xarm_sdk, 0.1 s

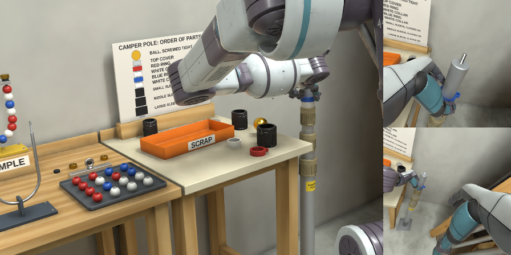R 540 -365 1165, 0 0 -100, 100 0 0, 119, tips 21 -14 152, 30 130 154, 6 130 155. L 794 -174 947, 43 -56 -71, -78 -62 1, 31, tips 22 -23 153, 22 -93 155, 9 -54 93. Camera -815 522 1367, 95 -15 -29, -18 -98 -7
right.set_servo_cartesian([540.2, -364.6, 1165.4, -179.8, 0.0, 90.0])
right.set_gripper_position(850)
right.move_thumb(21.3, -13.6, 151.9)
right.move_index(29.9, 129.6, 153.6)
right.move_middle(5.7, 130.3, 154.5)
left.set_servo_cartesian([793.5, -174.1, 947.2, 179.1, -45.1, -50.9])
left.set_gripper_position(218)
left.move_thumb(21.8, -22.8, 153.0)
left.move_index(21.8, -93.3, 154.7)
left.move_middle(8.8, -54.1, 92.7)

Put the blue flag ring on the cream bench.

right.set_servo_cartesian([539.8, -363.7, 1166.0, -179.9, 0.0, 90.0])
right.move_thumb(21.2, -13.5, 151.9)
right.move_index(30.0, 129.5, 153.6)
left.set_servo_cartesian([793.6, -172.8, 947.6, 179.2, -45.3, -50.8])
left.set_gripper_position(192)
left.move_thumb(21.7, -27.8, 152.0)
left.move_index(21.8, -87.3, 153.8)
left.move_middle(8.8, -54.1, 90.7)
